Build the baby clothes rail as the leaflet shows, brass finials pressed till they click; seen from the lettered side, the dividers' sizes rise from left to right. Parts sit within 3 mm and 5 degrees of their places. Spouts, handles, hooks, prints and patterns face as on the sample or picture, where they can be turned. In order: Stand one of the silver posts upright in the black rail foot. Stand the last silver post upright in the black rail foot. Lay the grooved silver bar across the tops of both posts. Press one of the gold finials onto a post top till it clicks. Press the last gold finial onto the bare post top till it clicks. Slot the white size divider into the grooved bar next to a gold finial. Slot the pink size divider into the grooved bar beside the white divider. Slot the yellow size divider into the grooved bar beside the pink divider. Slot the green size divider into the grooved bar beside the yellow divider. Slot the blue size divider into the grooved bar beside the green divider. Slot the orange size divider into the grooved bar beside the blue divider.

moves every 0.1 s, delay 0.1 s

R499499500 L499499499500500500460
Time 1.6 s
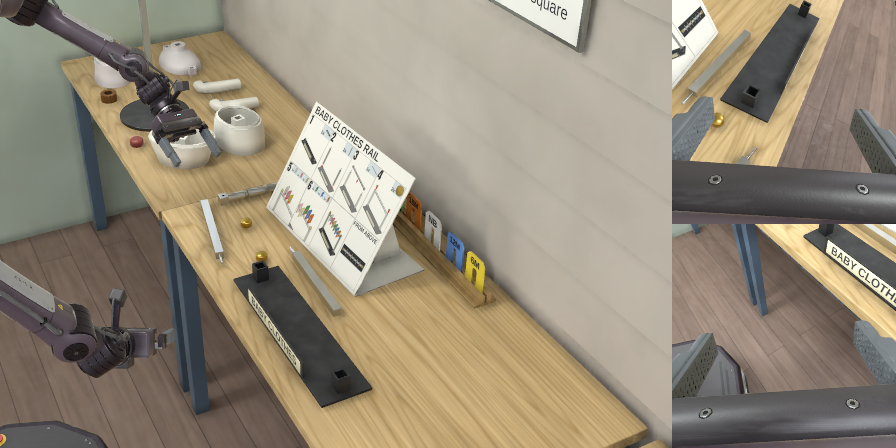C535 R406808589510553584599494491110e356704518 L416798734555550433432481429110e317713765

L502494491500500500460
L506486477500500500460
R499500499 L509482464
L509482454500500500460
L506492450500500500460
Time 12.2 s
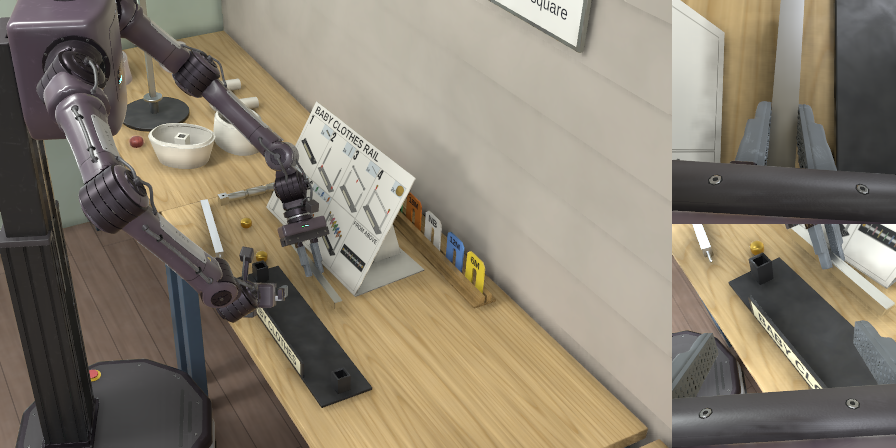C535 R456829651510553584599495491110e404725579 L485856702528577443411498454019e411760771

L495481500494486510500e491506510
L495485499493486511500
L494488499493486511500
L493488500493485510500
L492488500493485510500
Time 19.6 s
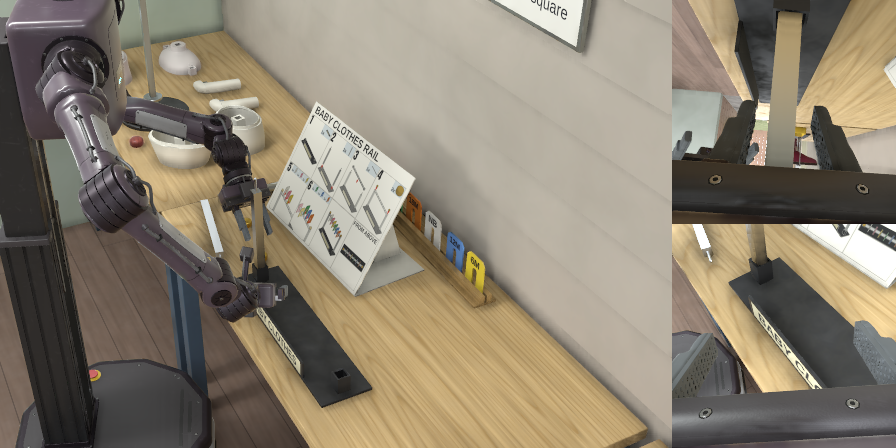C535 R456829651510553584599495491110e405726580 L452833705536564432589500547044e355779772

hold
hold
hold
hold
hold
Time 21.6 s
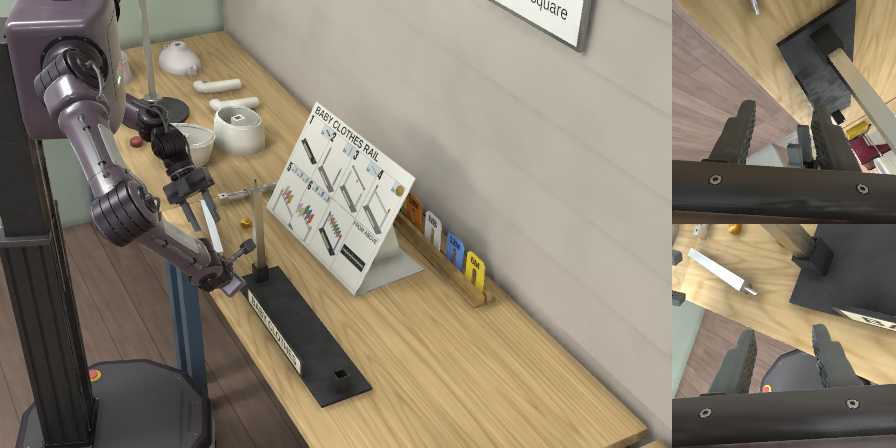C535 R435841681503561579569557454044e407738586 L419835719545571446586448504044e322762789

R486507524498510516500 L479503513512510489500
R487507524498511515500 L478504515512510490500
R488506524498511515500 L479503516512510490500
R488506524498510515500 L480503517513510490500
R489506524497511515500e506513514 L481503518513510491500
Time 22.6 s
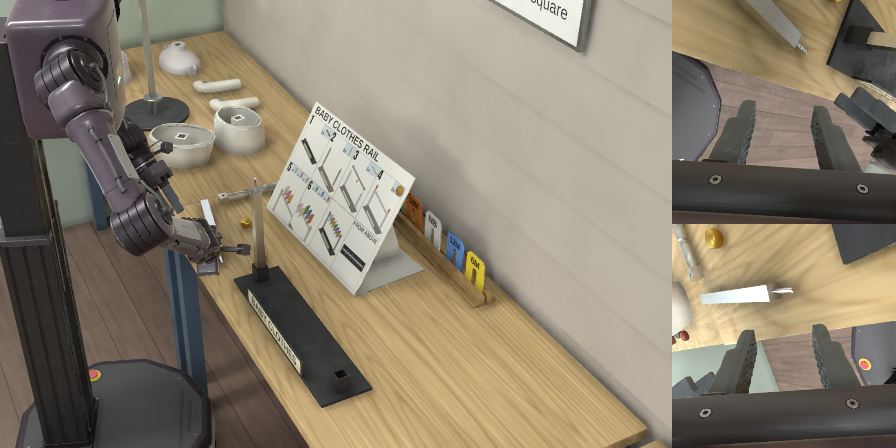C535 R423848708496567574503574433044e411753600 L397839737554576463554435446044e312742802

R491503523497512515500 L480499524514511492500e518480529
R492503523497512515500 L480498525514510493500e522480529
R494502524496512514500 L480497527514510493500e523480526
R493502524496512514500 L478495528514511494500e524480523
R493501523496512514500 L477494530514511494500e526480522
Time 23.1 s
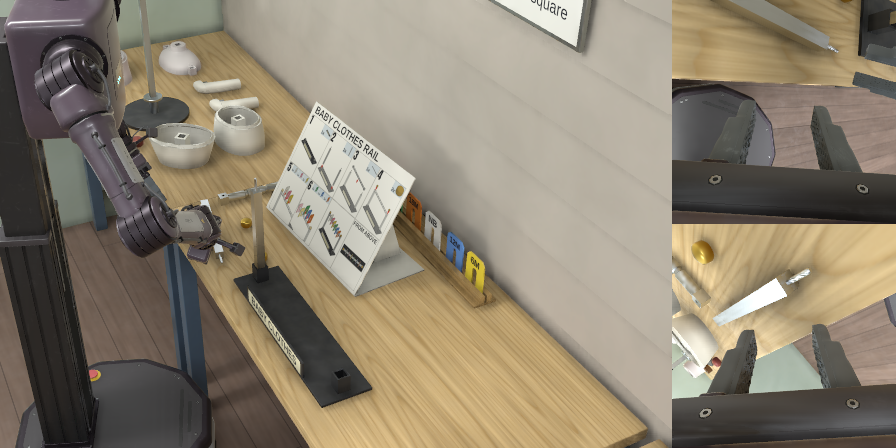C535 R418850721493570571467565432044e411761610 L387838751558577472531447421044e321730816

R495500523496512514500 L477492533514510494500e527482519
R496499523497512514500 L476490536515510494500e529482518
R497499523496512514500 L475488539515511495500e530483515
R499497524496512514500 L475486542515511495500e528483512
R499497524496512513500 L474485543515510495500e523485509
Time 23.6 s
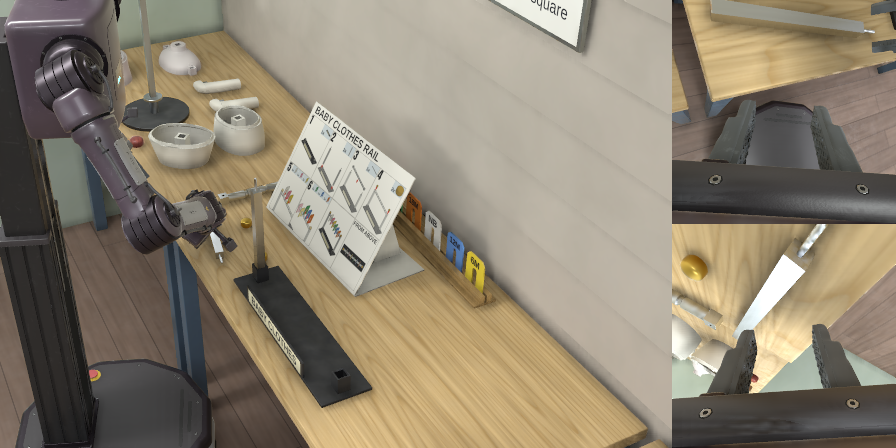C535 R416850735489573567437547439044e410767621 L373833770560577480508469405044e336719827

R499497523496513513500 L473484544516510495500e518487506
R500497523495513513500 L473484542515510496500e514490503
R500497523495513513500 L479487533512508497500
R500498522495513513500 L486492522508505498500
R500501521495513513500 L492496511505502499500
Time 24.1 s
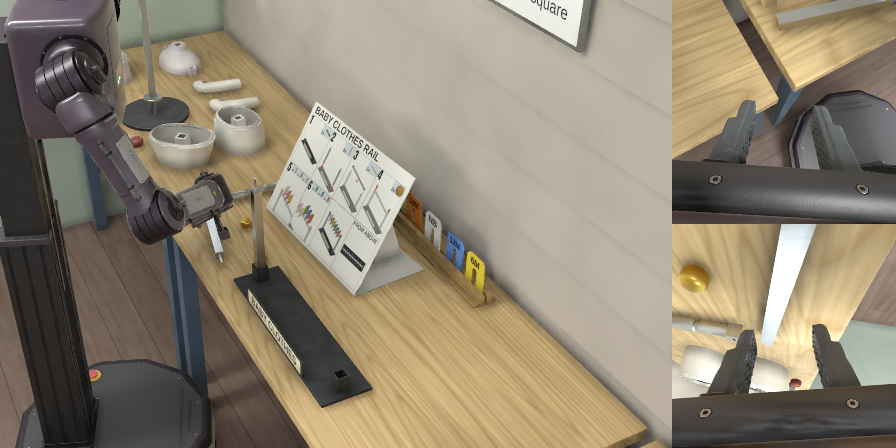C535 R416849748486576564414523454044e409771634 L360825793563577489488496401044e346712831

R500503520496512512500
R499507515497510510500 L499499499500500500500
R500509509497507507500
R500506503 L499500498
R500501500500501501500
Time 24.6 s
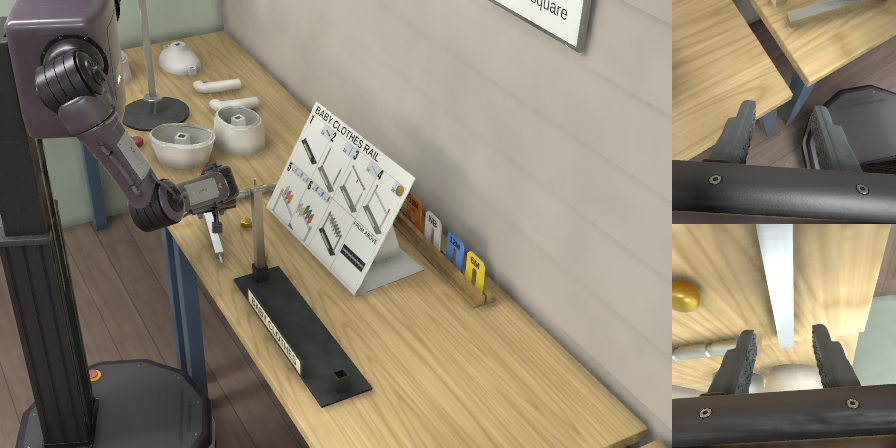C535 R416852758483577561404501472044e407773647 L358824796563577491486500401044e346712831

hold
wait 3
R499499499
L500500498
hold
R499499499
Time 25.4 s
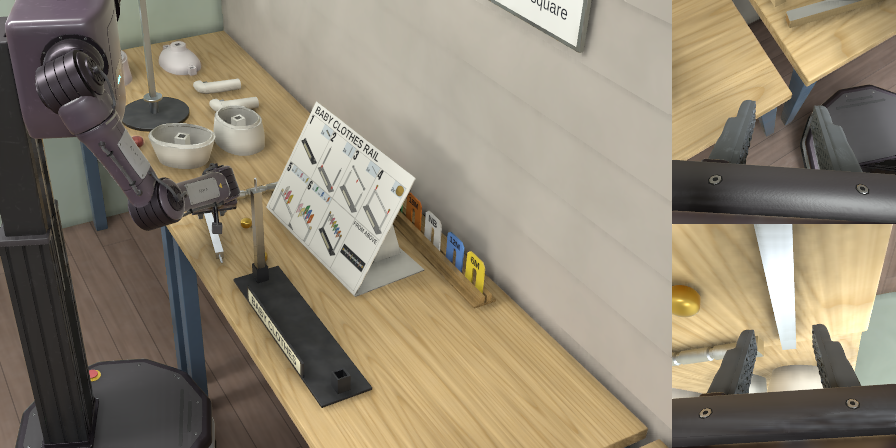C535 R416853758483577561404500473044e407773648 L358824796563577491486500401044e346712831

hold
L499499499
R499507498
R499520498
R499526498500500499500
R499522498
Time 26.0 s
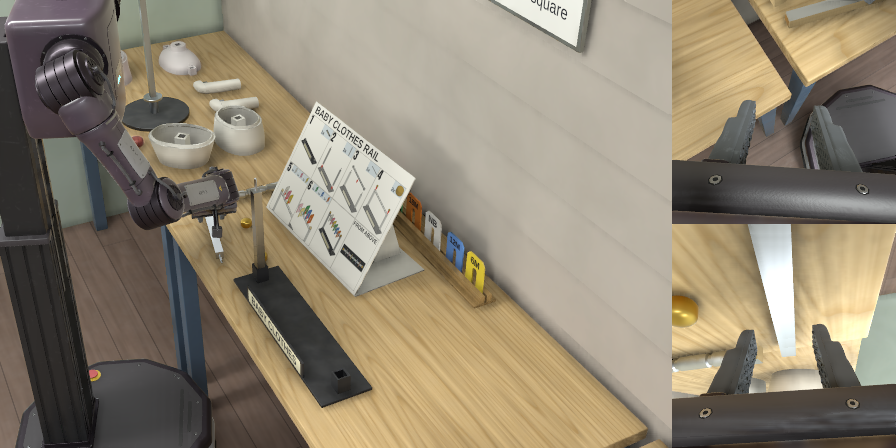C535 R416857758482577561404500473044e406774649 L358824796563577491486500401044e346712831

R499514499
hold
R500500499
hold
R500499498500500500460
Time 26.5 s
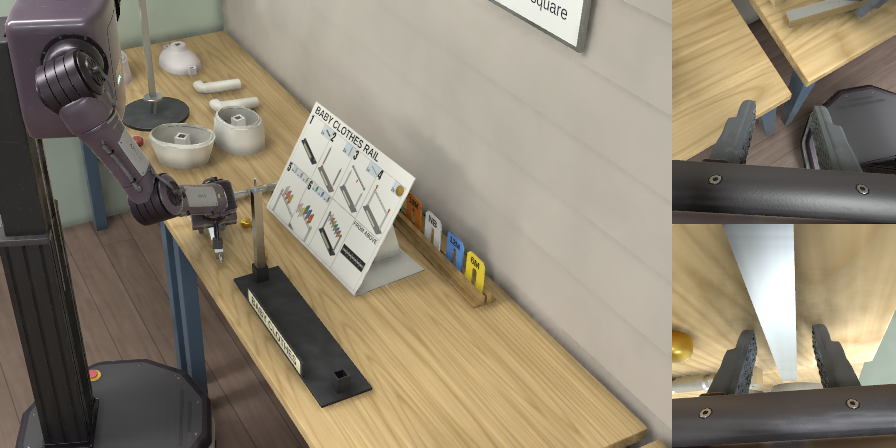C535 R416864758483578561404501472044e405774653 L358824796563577491486500401044e346712831

R499499499500500500460
R499499500500500500460
R499499500500500500460
R500500499500500500472
hold
